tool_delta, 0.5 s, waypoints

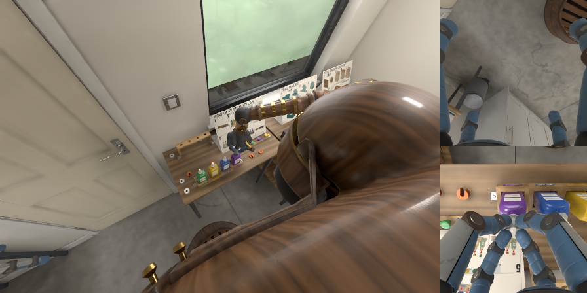R 105 754 494, -1 100 -2, -97 0 26, 16, tips 0 -18 180, 17 0 180, 0 18 180, -18 0 179. L -612 544 -93, 0 100 0, 82 0 57, 195, tips 0 110 179, 110 0 179, 0 -110 179, -110 0 179. Base. Head -35 55. Camera 1738, 0 82 57, 100 0 0

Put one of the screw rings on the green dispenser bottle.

R549560441499500472550t500475499i525500499m500525499r474500500 L499500500500500500500 B500500501
